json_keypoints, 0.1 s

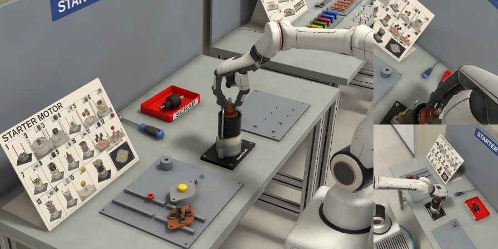R 505 -88 188, 1 -1 -100, 100 0 1, 15, tips 21 47 176, 35 82 178, 9 85 178, -14 61 79, -31 59 72. Base. Camera -232 1410 1109, 44 -74 -51, -86 -52 0
{"arm": {"points": [503.2, -86.4, 307.9, 487.5, -87.8, 187.6, 522.4, -87.8, 188.1], "thumb": [21.2, 47.4, 175.8], "index": [34.5, 82.1, 177.8], "middle": [9.4, 85.2, 178.0], "ring": [-14.0, 61.2, 79.2], "little": [-31.2, 59.4, 71.9]}, "base": [0.0, 0.0, 0.000]}

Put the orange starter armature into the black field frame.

{"arm": {"points": [502.3, -85.8, 304.4, 493.8, -87.2, 184.3, 514.4, -87.3, 184.6], "thumb": [23.3, 74.0, 166.0], "index": [30.8, 70.0, 172.5], "middle": [8.4, 70.1, 170.7], "ring": [-14.2, 61.5, 78.9], "little": [-30.7, 59.4, 71.9]}, "base": [0.1, 0.0, 0.000]}
